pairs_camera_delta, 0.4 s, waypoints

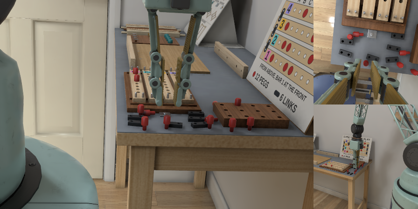R 23 -24 867, -7 94 33, 99 3 11, 24. Camera 327, 6 -95 -32

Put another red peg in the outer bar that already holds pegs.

position x=-1 y=+37 z=+11 rotation rx=-1.0 ry=+0.0 rz=-0.2
